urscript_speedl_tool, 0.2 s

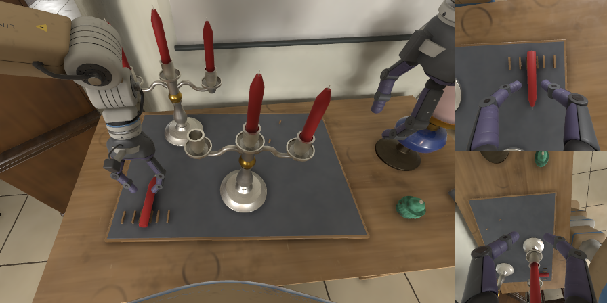R 257 249 249, 0 100 0, -10 0 -99, 41, tips 0 -29 146, 0 29 147. L -198 453 225, 0 94 -34, -100 0 -1, 33, tips 0 25 146, 0 -25 147. Base. Head -1 54. Camera 530, 0 81 59, 100 0 0

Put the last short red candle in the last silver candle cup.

speedl(in_tool([0.000, 0.000, 0.000, 0.00, 0.00, 0.00]), a=5) # right
rq_move(171) # right
set_thumb([0.000, 0.000, 0.000]) # right
set_index([0.000, 0.000, 0.000]) # right
speedl(in_tool([-0.022, 0.001, 0.060, -0.02, 0.01, 0.04]), a=5) # left
rq_move(201) # left
set_thumb([0.000, -0.022, -0.003]) # left
set_index([0.000, 0.031, -0.007]) # left
set_base([0.000, 0.000, 0.00])
set_head([0.00, 0.00])
